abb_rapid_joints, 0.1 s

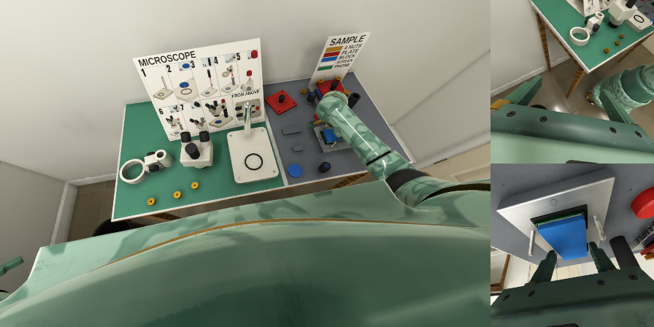R joints 18 34 -20 89 44 -125 -34, 417 -468 47, 0 -60 -80, 100 0 0, 63. L joints -54 50 51 79 150 -91 107, 201 591 148, 53 -52 -67, -71 -71 -1, 110. Torso joints 388. Base. Camera 107 -11 619, 39 -8 -92, -19 -98 0
T_ROB_R: MoveAbsJ [17.6,33.9,-20.3,89.2,43.6,-124.5,-33.6], vmax, fine, tool0;
T_ROB_R: g_MoveTo 62.9;
T_ROB_L: MoveAbsJ [-53.7,50.3,51.4,78.8,149.7,-91.3,106.7], vmax, fine, tool0;
T_ROB_L: g_MoveTo 110.0;
Set_torso [388.2];
Set_base [0.0,0.0,0.0];

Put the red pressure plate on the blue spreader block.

T_ROB_R: MoveAbsJ [17.4,33.7,-18.7,91.2,45.0,-127.6,-33.2], vmax, fine, tool0;
T_ROB_R: g_MoveTo 69.9;
Set_base [0.0,-0.1,0.0];
